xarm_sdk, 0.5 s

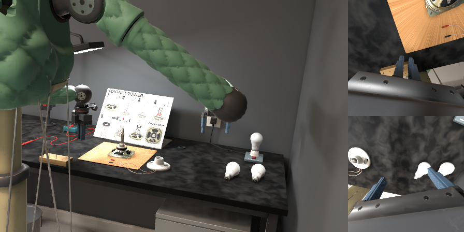R 672 -610 201, 0 0 -100, 47 -88 0, 110. L 545 8 109, 0 0 -100, -52 -85 0, 13. Base. Camera -1024 -777 659, 95 21 -23, 23 -97 8
right.set_servo_cartesian([671.8, -610.1, 200.9, 179.9, 0.0, 27.9])
right.set_gripper_position(850)
left.set_servo_cartesian([545.1, 8.3, 109.0, -179.9, -0.2, -31.5])
left.set_gripper_position(97)
base.move(0.0, 0.0, 0.0)

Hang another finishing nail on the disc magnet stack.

right.set_servo_cartesian([671.6, -610.2, 200.9, 179.9, 0.0, 27.9])
left.set_servo_cartesian([453.3, 65.9, 97.0, -180.0, 0.0, -44.0])
base.move(-0.1, 0.0, 0.0)
